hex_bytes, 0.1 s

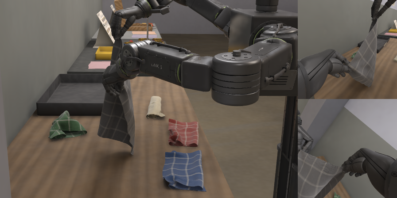R -96 175 1335, -35 92 -18, -82 -39 -41, 0, tips 13 38 105, 21 44 106, 4 40 106, -11 38 102, -23 40 92. L -78 299 1170, 15 79 59, 92 11 -39, 0, tips 12 -41 104, 23 -43 106, 2 -44 107, -11 -38 102, -23 -40 92. Base. Camera 570, 0 27 96, 100 -1 0

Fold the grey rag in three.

7FD7C480B81A7E8841FFF80080080080080080080080080080080080080080080080382B7B982D75E7E1FFF800800800800800800800800800800800800800800800800800800
